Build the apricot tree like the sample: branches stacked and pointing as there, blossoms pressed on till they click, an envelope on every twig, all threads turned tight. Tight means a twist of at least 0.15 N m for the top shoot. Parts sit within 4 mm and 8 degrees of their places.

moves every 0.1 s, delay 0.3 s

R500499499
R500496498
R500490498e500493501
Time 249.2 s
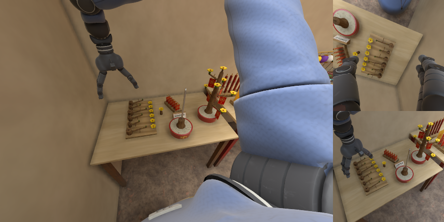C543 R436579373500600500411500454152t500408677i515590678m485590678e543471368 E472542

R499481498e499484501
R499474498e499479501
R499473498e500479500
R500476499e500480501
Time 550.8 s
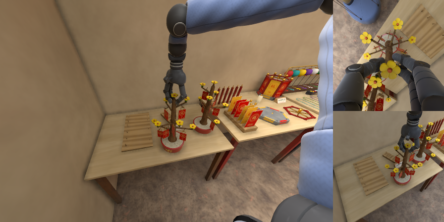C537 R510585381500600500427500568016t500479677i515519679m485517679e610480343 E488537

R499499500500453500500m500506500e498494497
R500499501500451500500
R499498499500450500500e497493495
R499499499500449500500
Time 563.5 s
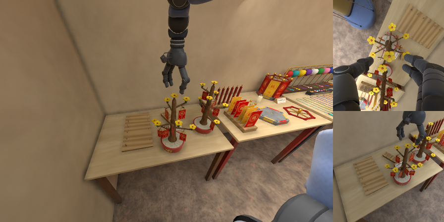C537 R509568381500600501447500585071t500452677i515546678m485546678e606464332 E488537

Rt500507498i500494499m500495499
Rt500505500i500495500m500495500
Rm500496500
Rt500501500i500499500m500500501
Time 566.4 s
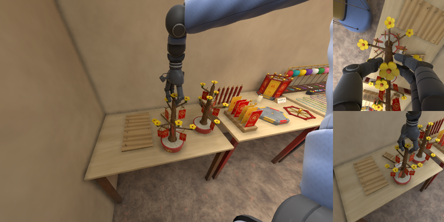C537 R509585381501600501451500587023t500477677i515522678m485521678e606472339 E488537

Rt500499500i500494500m500499500
Ri500494500m500499499
Rt500504499i500498499m500496498
Rt500509497i500496498m500492497
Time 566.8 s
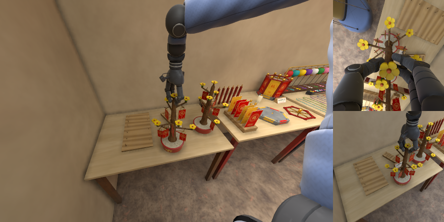C537 R509585381501600501451500587017t500477677i515516679m485517679e606472338 E488537

Rt500510496i500495497m500491497
Rt500509497
hold
Ri500494498
R499498498
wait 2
R499499498t500513495i500490496m500488496
R500500498t500516494i500488495m500486495
Rt500517493i500487495m500485494
R499500499500498500500t500519492i500485494m500483493
R499500499500489500500t500521491i500484493m500481493
R499500499500478500500t500522490i500483493m500481492e500498499
R500500499500472500500
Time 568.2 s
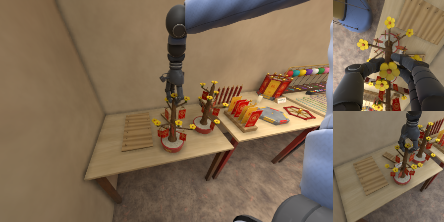C537 R509585381501600501451500587013t500480676i515515678m485516678e607472339 E488537

R499500499500471500500
R499500499500471500500t500519491i500486494m500483493e498497498
R499500499500471500500t500522490i500484493m500482492
R499500499500471500500
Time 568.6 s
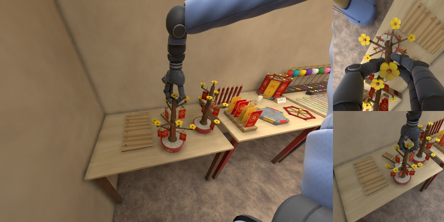C537 R509586381500600501426500568012t500480676i515515677m485515678e606471338 E488537

R499500499500470500500e498497498
R499500499500462499500
R499500499500454499500e495493496
R499500499500450500500
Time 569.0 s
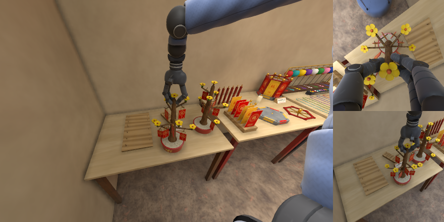C537 R509586382500600501405500532012t500480676i515514677m485515678e605469336 E488537

R499500499500450500500e496493495
R499500499500450499500
R498500498500450499500e493491495
R499499498500449500500
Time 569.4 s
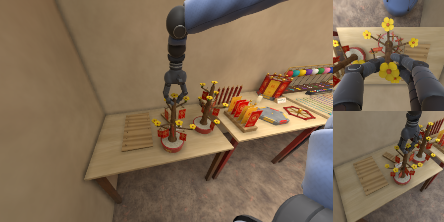C537 R509586382500600501405500468012t500480676i515514677m485515678e603465334 E488537

R499499498500450500500e495492494
R499499498500450499500
R498499498500451499500e492492495
R499499498500451500500
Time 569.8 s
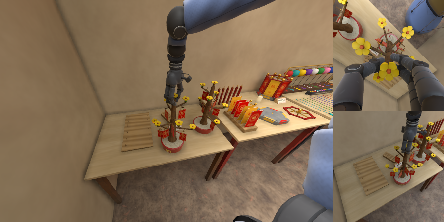C537 R509586382500600501451501413012t500480676i515514677m485515678e601461331 E488537

R499499498500450500500e493492494
R499499498500450500500
R499499497500450499500e491490493
R499499497500451499500
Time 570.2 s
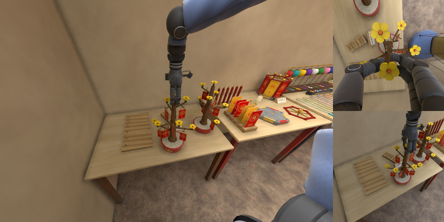C537 R509585382500600501521501402012t500480676i515514677m485515678e598457328 E488537

R499499497500450500500e491491493
R499499498500450500500
R499499497500450500500
R500499497500450500500e490492493
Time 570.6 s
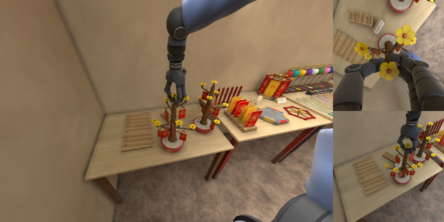C537 R509585382501600501581500441012t500480676i515514677m485515678e594452324 E488537

R500499497500450500500
R500499497500450499500
R500499498500450499500
R500499498500450500500
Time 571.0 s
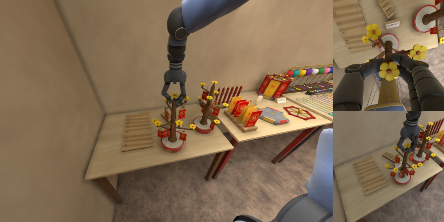C537 R509585382500600501599500510012t500480676i515514677m485515678e590448320 E488537

R500499498500451500500e498498498
R500498498500452500500e501501501
R500499498500465500500
R500499498500484500500
